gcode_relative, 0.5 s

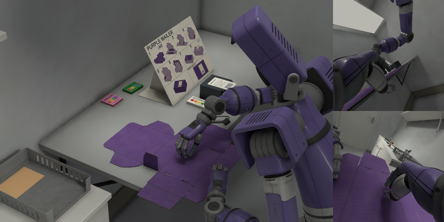R 464 -3 36, 3 29 -96, 38 88 28, 13, tips 15 33 124, 21 60 125, 4 62 125, -13 60 122. L 301 18 1, 33 -74 -59, -24 54 -81, 40, tips 15 -20 125, 21 -74 125, 4 -75 125, -12 -75 122. Base. Camera -322 1396 1273, 45 -71 -54, -85 -53 0

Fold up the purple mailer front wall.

T1 G91 G1 X11.5 Y9.4 Z-7.0 A-11.8 B-6.9 C13.6 S0.0
T1 M100 (thumb) 0.2 5.9 0.1
T1 M100 (index) 0.0 -7.2 0.2
T1 M100 (middle) 0.0 -6.3 0.1
T1 M100 (ring) 0.0 -7.3 0.1
T2 G91 G1 X12.5 Y-0.6 Z6.0 A0.0 B0.0 C0.0 S39.4
